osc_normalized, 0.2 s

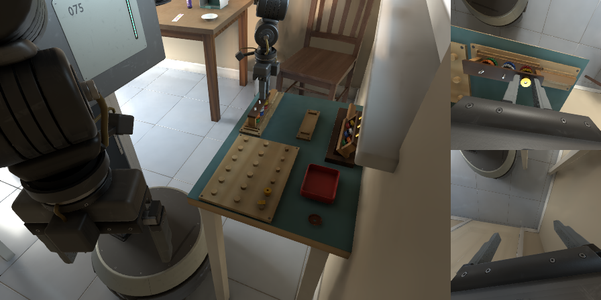R 480 -370 272, 0 0 -100, 88 47 0, 110. L 375 366 72, 0 0 -100, -7 100 0, 27. Camera 696 -455 588, -39 64 -66, 88 48 -5

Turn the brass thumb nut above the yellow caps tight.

[0.000, 0.000, 0.000, 0.000, 0.000, 0.000, -1.00, 0.000, 0.000, 0.000, 0.000, 0.000, 0.000, 0.78]
